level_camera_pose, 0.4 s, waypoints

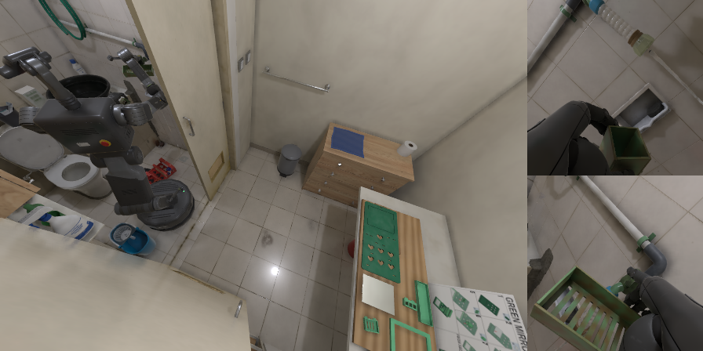R -879 770 1377, -8 97 25, -30 -26 92, 95, tips 17 6 125, 26 142 99, 3 90 125, -13 89 121, -28 89 109. L -1094 1032 1335, 5 82 56, -28 56 -78, 42, tips 17 -17 124, 24 -74 125, 7 -75 125, -10 -43 56, -22 -41 51. Base. Camera 1964, 8 84 54, 100 -9 0
R280693594492597525470474592095t500500500i500500500m500500500r500500500l500500500 L226758584505582556472556422042t500500500i500500500m500500500r500500500l500500500 B500500500

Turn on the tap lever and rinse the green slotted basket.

R280693594492597525470474592080t497521498i500504495m501489499r501491500l500501500 L226758584506583556472555421028t502462488i497518495m498518494
